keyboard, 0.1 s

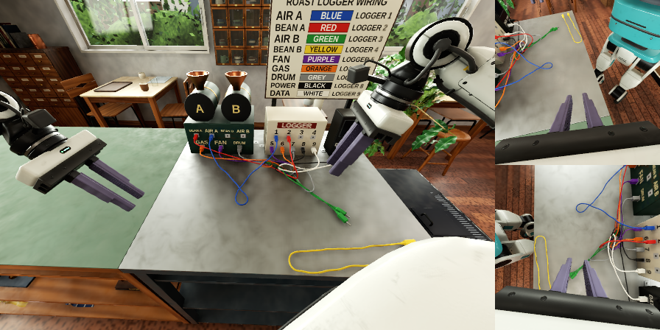R 219 280 331, -25 97 5, 20 0 98, 29. L -269 322 258, 61 79 -7, -11 -1 -99, 26. Base. Head -29 40. Camera 1302, 0 64 76, 100 0 0

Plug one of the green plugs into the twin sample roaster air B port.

B 0 0 -2.6
